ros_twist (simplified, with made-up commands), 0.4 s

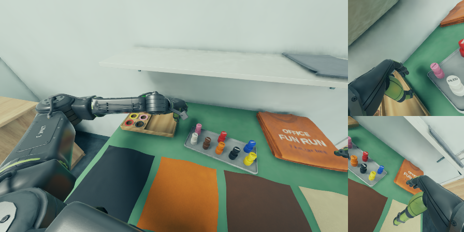R 342 -359 223, 0 0 -100, 100 0 0, 96, tips 15 -12 123, 21 106 124, 4 106 125, -13 107 122, -28 104 102. L 532 130 111, 26 -7 -96, -93 26 -27, 45, tips 15 -17 124, 23 -77 125, 7 -77 126, -10 -40 66, -21 -39 60. Base. Head 18 42. Camera 100 25 510, 71 23 -67, 31 -95 0

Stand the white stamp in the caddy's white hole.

right_twist: {linear: {x: 0.000, y: -0.001, z: 0.000}, angular: {x: 0.00, y: 0.00, z: 0.00}}
right_gripper: {position: 0.096}
right_thumb: {thumb_x: 0.000, thumb_y: 0.000, thumb_z: 0.000}
right_index: {index_x: 0.000, index_y: 0.000, index_z: 0.000}
right_middle: {middle_x: 0.000, middle_y: 0.000, middle_z: 0.000}
right_ring: {ring_x: 0.000, ring_y: 0.000, ring_z: 0.000}
right_little: {little_x: 0.000, little_y: 0.000, little_z: 0.000}
left_twist: {linear: {x: -0.110, y: -0.149, z: 0.014}, angular: {x: 0.01, y: 0.03, z: -0.26}}
left_gripper: {position: 0.046}
left_thumb: {thumb_x: 0.000, thumb_y: 0.000, thumb_z: 0.000}
left_index: {index_x: 0.000, index_y: 0.000, index_z: 0.000}
left_middle: {middle_x: 0.000, middle_y: 0.000, middle_z: 0.000}
left_ring: {ring_x: 0.000, ring_y: 0.000, ring_z: 0.000}
left_little: {little_x: 0.000, little_y: 0.000, little_z: 0.000}
cmd_vel: {linear: {x: 0.000, y: 0.000}, angular: {z: 0.000}}
head: {pan: 0.00, tilt: 0.00}
